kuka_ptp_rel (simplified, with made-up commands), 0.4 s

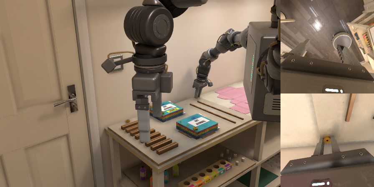R joints 62 76 -112 53 -31 17 112, 359 -795 811, 19 -11 -98, 50 87 0, 22. L joints -7 134 10 112 -70 39 126, 384 501 1247, 0 0 -100, 0 -100 0, 110. Torso joints 811. Base. Camera 258 1029 1521, 25 -90 -35, -97 -25 -4

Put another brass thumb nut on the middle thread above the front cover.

R: PTP_REL {A1 7.22, A2 4.88, A3 1.81, A4 6.12, A5 -8.12, A6 -3.94, A7 -3.89}
R: GRIP(15.5)
L: PTP_REL {A1 0.11, A2 -0.07, A3 -0.09, A4 0.02, A5 -0.04, A6 -0.03, A7 -0.08}
